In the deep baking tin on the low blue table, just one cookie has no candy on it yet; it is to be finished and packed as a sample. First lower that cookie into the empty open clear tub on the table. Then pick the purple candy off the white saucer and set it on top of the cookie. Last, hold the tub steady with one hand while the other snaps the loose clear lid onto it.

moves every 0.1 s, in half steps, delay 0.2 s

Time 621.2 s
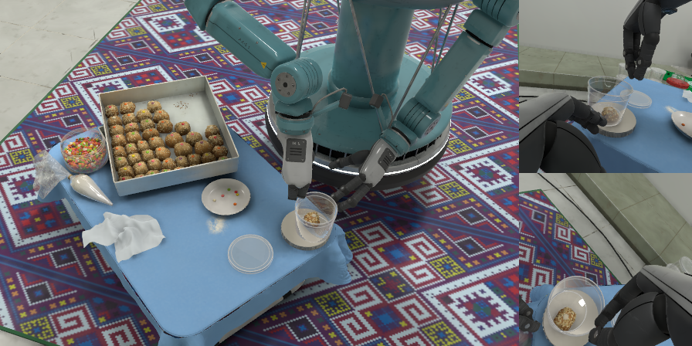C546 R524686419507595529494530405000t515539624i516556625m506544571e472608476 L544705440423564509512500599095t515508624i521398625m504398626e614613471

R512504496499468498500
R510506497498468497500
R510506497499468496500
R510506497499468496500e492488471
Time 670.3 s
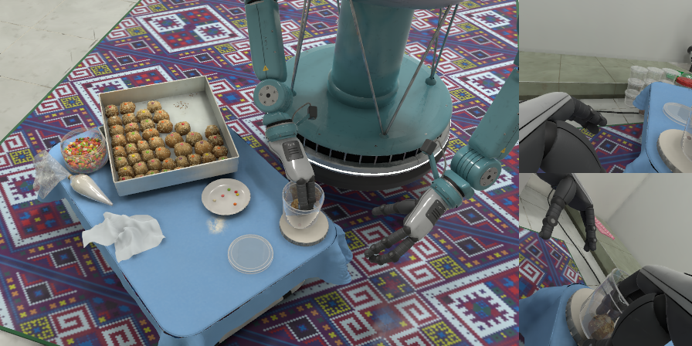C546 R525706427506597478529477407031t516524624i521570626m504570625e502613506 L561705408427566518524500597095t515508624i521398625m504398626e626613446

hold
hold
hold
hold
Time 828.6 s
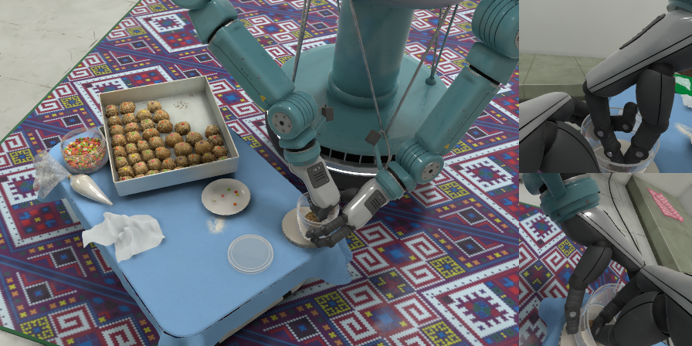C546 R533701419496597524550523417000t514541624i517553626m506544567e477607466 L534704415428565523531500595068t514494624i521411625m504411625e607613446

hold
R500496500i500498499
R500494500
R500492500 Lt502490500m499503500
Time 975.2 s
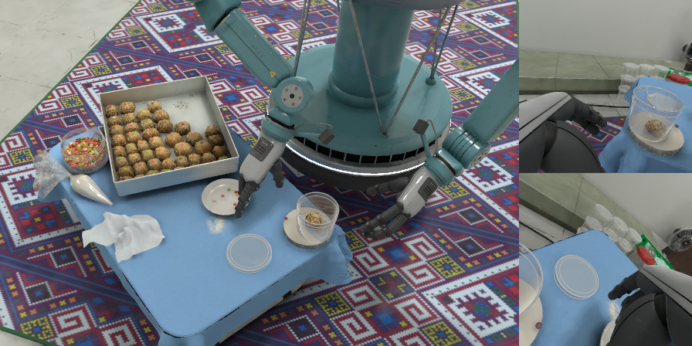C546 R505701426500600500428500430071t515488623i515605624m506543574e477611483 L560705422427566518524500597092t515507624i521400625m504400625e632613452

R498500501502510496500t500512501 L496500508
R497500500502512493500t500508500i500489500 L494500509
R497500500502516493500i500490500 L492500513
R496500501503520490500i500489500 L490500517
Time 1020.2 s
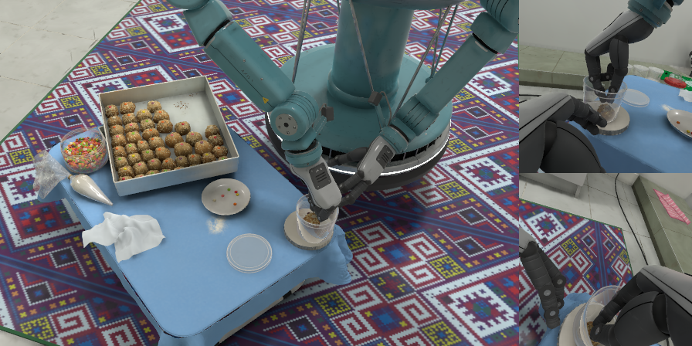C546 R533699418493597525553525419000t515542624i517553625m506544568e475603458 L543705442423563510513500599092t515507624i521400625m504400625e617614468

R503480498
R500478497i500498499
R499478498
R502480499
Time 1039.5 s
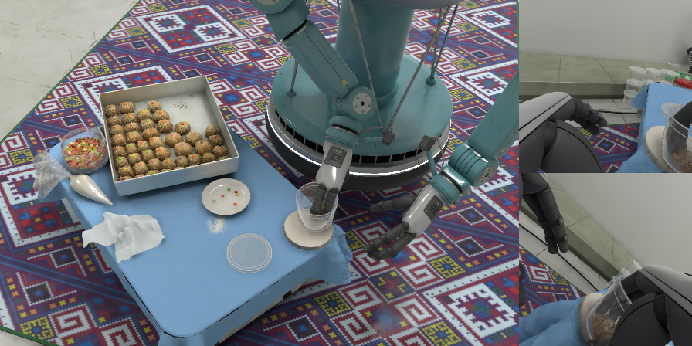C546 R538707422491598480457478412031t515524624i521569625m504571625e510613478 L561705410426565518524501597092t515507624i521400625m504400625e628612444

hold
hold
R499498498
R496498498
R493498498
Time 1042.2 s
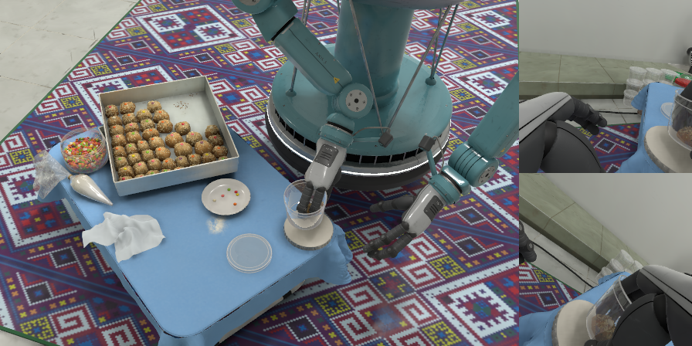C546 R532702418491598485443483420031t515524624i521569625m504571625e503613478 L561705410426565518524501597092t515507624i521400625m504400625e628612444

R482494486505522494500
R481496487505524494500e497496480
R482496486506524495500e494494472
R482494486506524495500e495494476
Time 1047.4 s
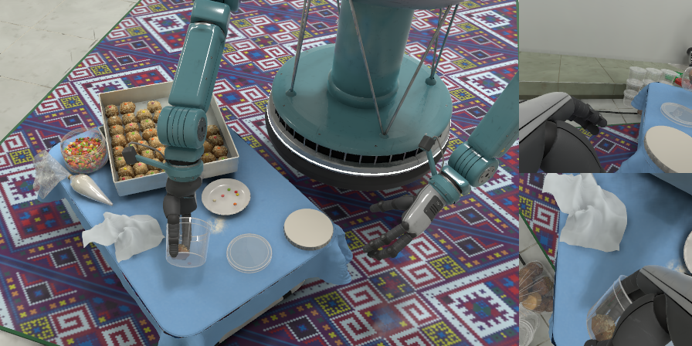C546 R466694388493548413503588548031t515525624i521569625m504571625e486612476 L561705410426565518524501597092t515507624i521400625m504400625e628612444

R484504499488524501500
R487504499490520503500i499499500m501496499
R488504501491516501500
R490506500492514503500
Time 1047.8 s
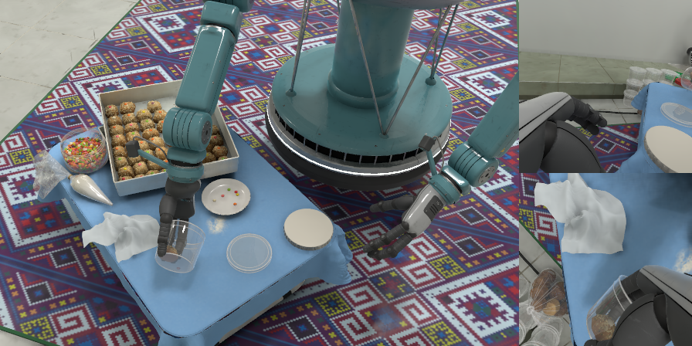C546 R462695388478540411509592539030t515525624i521569625m504571625e492613476 L561705410426565518524501597092t515507624i521400625m504400625e628612444

R493506500494512502500
R497504500
hold
hold
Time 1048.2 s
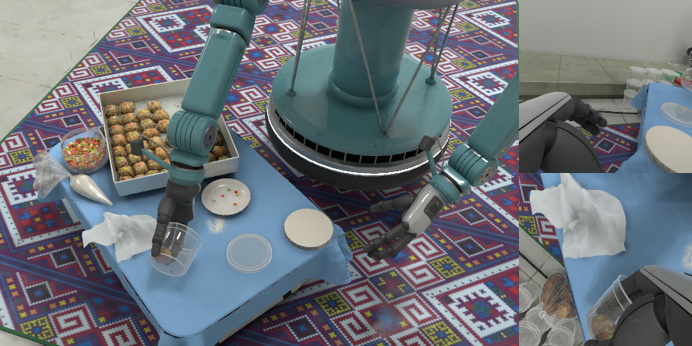C546 R460696388471536411511593534030t515524624i521569625m504571625e496613474 L561705410426565518524501597092t515507624i521400625m504400625e628612444

hold
hold
hold
hold
hold
hold
Rm500496499
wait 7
Ri501500500
hold
hold
hold
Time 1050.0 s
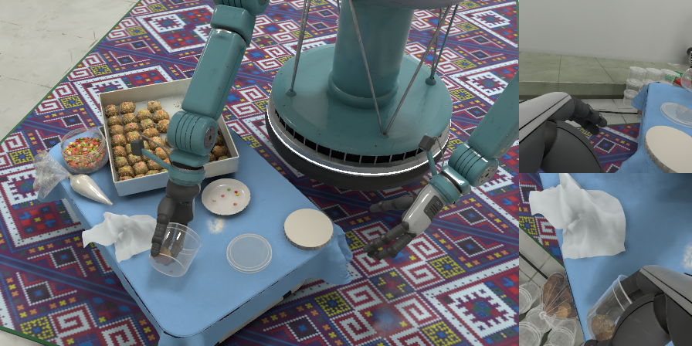C546 R460696388470536411511593534030t515525624i521569625m504571625e496613474 L561705410426565518524501597092t515507624i521400625m504400625e628612444

Ri500499500m500497499
hold
hold
hold
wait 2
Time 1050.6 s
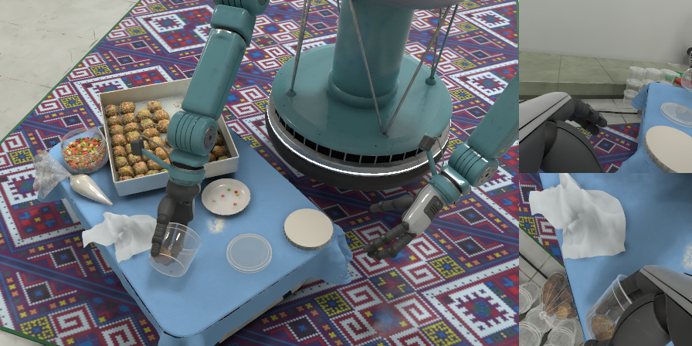C546 R460696388470536411511593534030t515525624i521569625m504571625e496613474 L561705410426565518524501597092t515507624i521400625m504400625e628612444

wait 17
R498506501498504501500
R497512502496506501500
R500510503494504502500
R500504503494502502500
R502502503494500502500
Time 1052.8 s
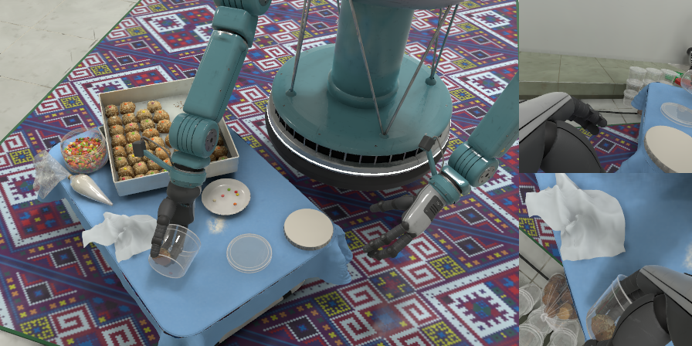C546 R459697388468533411511594531030t515525624i521569625m504571625e496612472 L561705410426565518524501597092t515507624i521400625m504400625e628612444

R502502503494500502500
R502502503494500502500
R502502503492500503500
R501502504492500503500
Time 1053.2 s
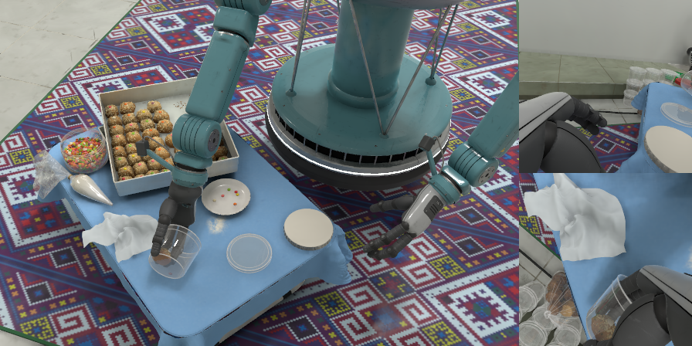C546 R460697389467529410510596527030t515525624i521569625m504571625e497613473 L561705410426565518524501597092t515507624i521400625m504400625e628612444

R501500504494500502500
R501498504494500502500
R500498503492500503500
R500498503492500503500
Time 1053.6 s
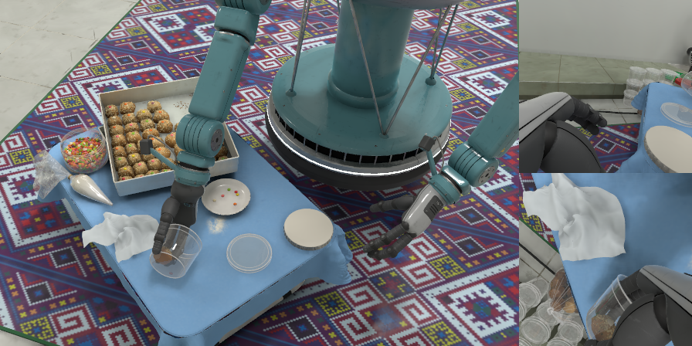C546 R460697390467524409508597522030t515525624i521569625m504571625e497613475 L561705410426565518524501597092t515507624i521400625m504400625e628612444

R501498504494500502500
R502498503494500502500
R502498503494500502500
R502498503494500502500
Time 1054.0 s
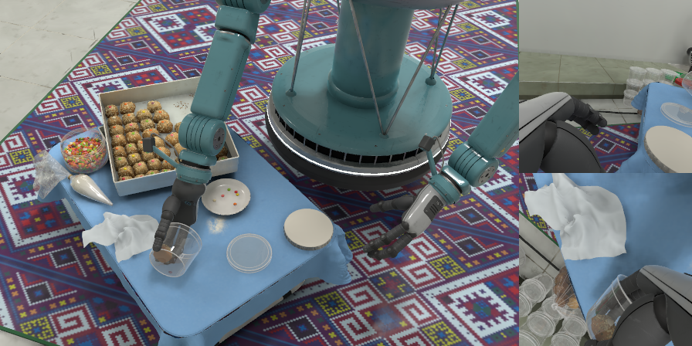C546 R460697390466518408506598517030t515525624i521569625m504571625e497613476 L561705410426565518524501597092t515507624i521400625m504400625e628612444

R501498504494500502500
hold
R500500503496500501500
R501498502494500502500
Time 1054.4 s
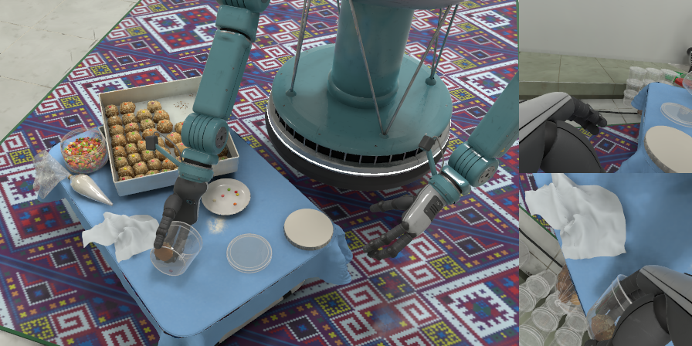C546 R460696391466514407505599513030t515525624i521569625m504571625e496613477 L561705410426565518524501597092t515507624i521400625m504400625e628612444

R502498503
R502498503497500502500m500496499
R501500502496500501500
R501500502496500501500
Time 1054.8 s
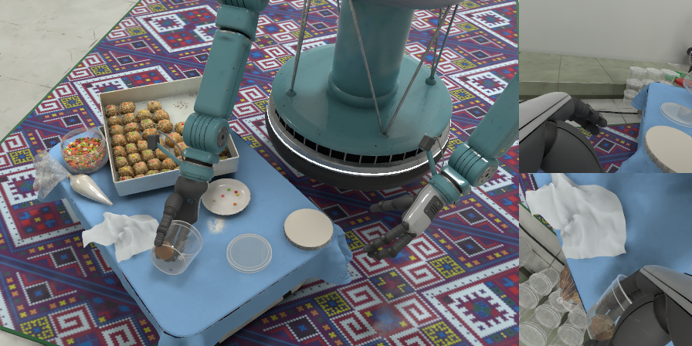C546 R461696392466511407504599510030t515525624i521569625m504571625e496613478 L561705410426565518524501597092t515507624i521400625m504400625e628612444

R500498503496500501500
R501500504497500502500
R500500503497500502500
hold
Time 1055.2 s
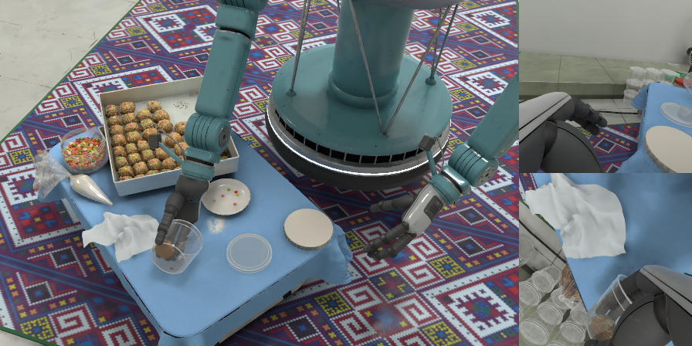C546 R461695392466508406503600507030t515525624i521569625m504571625e496614479 L561705410426565518524501597092t515507624i521400625m504400625e628612444

R500498500497500500500
R501498502496500501500i499499500
hold
R500500503498500501500
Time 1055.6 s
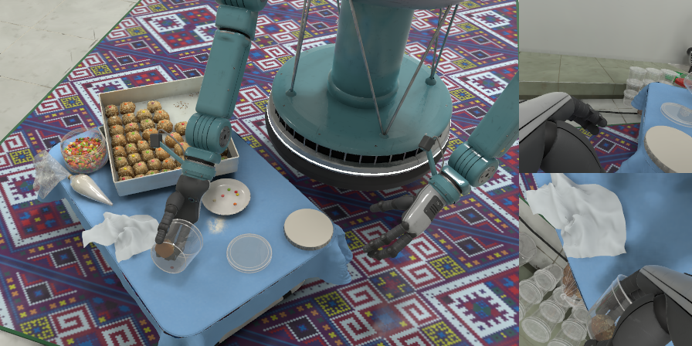C546 R461695392466505406502600505030t515525624i521569625m504571625e496614479 L561705410426565518524501597092t515507624i521400625m504400625e628612444

R500500503498500501500i500499500
R501500502497500502500e491500504
R501500502e488500504
R500500503498500501500e491500501
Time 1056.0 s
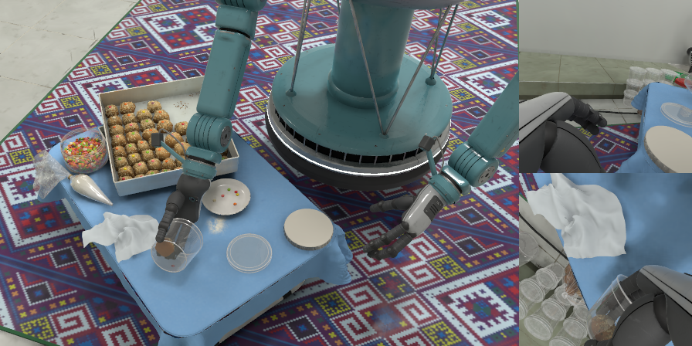C546 R461695393466503406501600503030t515525624i521569625m504571625e495614479 L560705410426565518524501597092t515507624i521400625m504400625e628612444

R501498502497500500500
R500498500496500501500
hold
R501500502497500500500
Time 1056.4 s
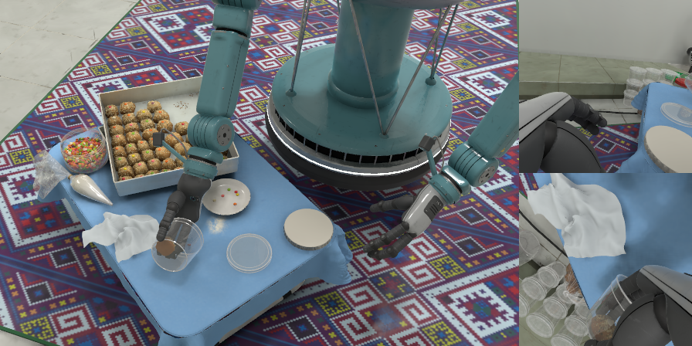C546 R461695393466501406501600501030t515525624i521569625m504571625e493614479 L561705410426565518524501597092t515507624i521400625m504400625e627612444

R502500503496500501500
hold
R500498500497500502500
R500498503
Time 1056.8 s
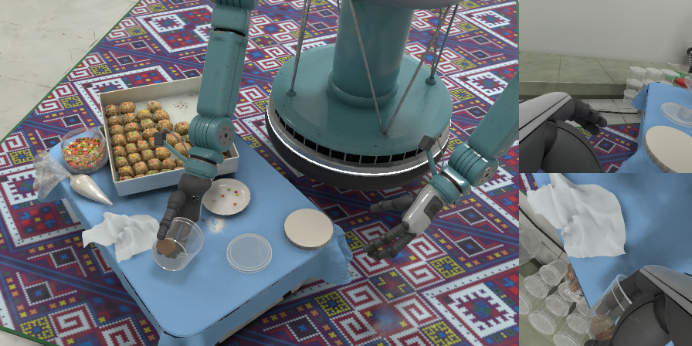C546 R461694393466499406500600498030t515525624i521568625m504571625e493613479 L560705410426565518524501597092t515507624i521400625m504400625e627612444

R500500503498500501500e490500503
R501500502496500501500
R500500503
hold
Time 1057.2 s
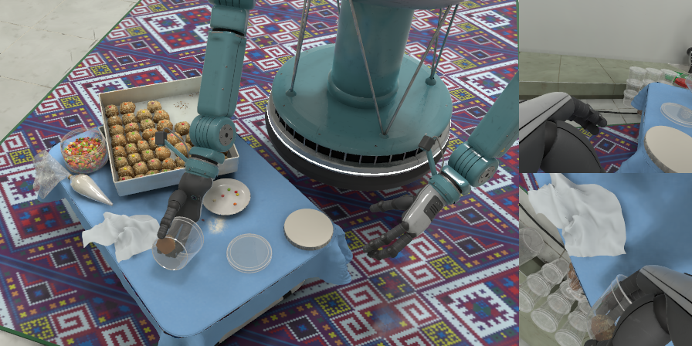C546 R461694394466496406499600496030t515525624i521568625m504571625e491613479 L560705410426565518524501597092t515507624i521400625m504400625e628612444

R501500502498500501500
hold
hold
hold
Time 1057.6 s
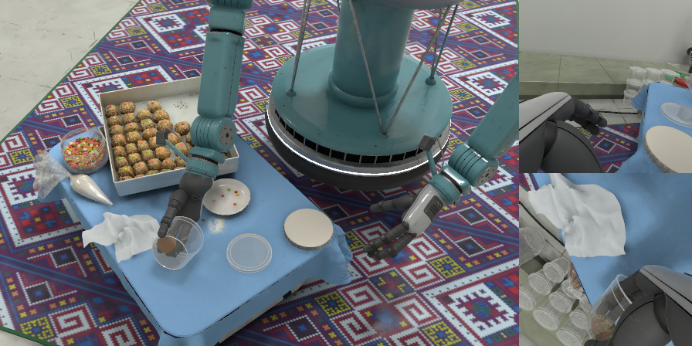C546 R462694394466495406499600495030t515525624i521568625m504571625e491613479 L561705410426565518524501597092t515507624i521400625m504400625e628612444

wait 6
Rt499504500
hold
hold
Rt500504499
hold
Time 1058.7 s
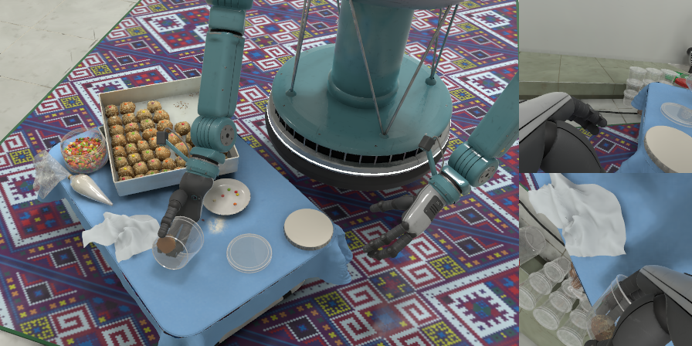C546 R462694394466495406499600495030t514524624i521568625m504571625e491613479 L561705410426565518524501597092t515507624i521400625m504400625e628612444

hold
hold
R499498498502500499500
R498496497503500498500
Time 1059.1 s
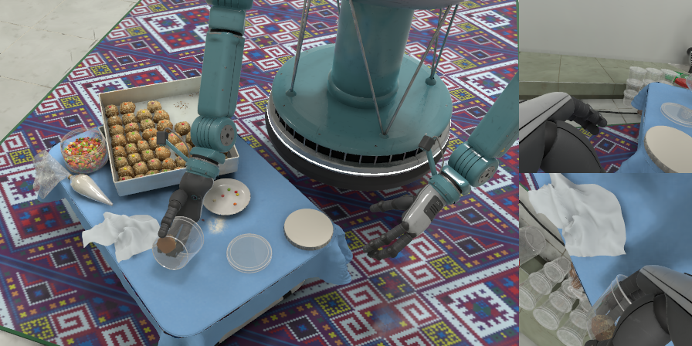C546 R462694394466495406499600495030t514525624i521568625m504571625e491613479 L561705410426565518524501597092t515507624i521400625m504400625e628612444

R500496493509500496500
R500494490514500495500
R499490488517498493500
R495490489521498492500
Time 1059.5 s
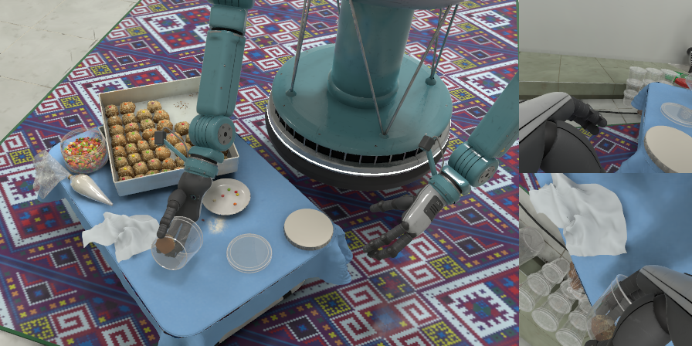C546 R461694393466500406501600500030t514525624i521568625m504571625e494614481 L561705410426565518524501597092t515507624i521400625m504400625e628612444

R495492494526500491500
R498496497529500492500m500497499
R498500501530500490500e540488460
R497498500530502490500e518490470
